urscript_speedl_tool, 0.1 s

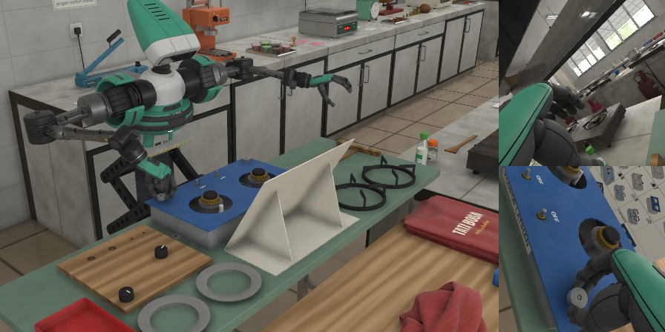R -277 778 1575, -1 100 0, 100 1 0, 21, tips 15 29 124, 24 64 125, 6 65 125, -10 43 56, -22 42 50. L 361 646 2186, 69 71 -17, -69 71 16, 73, tips 15 -3 125, 21 -91 126, 4 -91 125, -12 -91 122, -27 -91 108. Base. Camera 872, 0 40 92, 100 0 0

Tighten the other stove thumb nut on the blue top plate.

speedl(in_tool([0.000, 0.000, 0.000, 0.02, 0.02, 1.85]), a=5) # right
rq_move(239) # right
set_thumb([0.000, 0.000, 0.000]) # right
set_index([0.000, 0.000, 0.000]) # right
set_middle([0.000, 0.000, 0.000]) # right
set_ring([0.000, 0.000, 0.000]) # right
set_little([0.000, 0.000, 0.000]) # right
speedl(in_tool([0.000, 0.000, 0.000, 0.00, 0.00, 0.00]), a=5) # left
rq_move(60) # left
set_thumb([0.000, 0.000, 0.000]) # left
set_index([0.000, 0.000, 0.000]) # left
set_middle([0.000, 0.000, 0.000]) # left
set_ring([0.000, 0.000, 0.000]) # left
set_little([0.000, 0.000, 0.000]) # left
set_base([0.000, 0.000, 0.00])
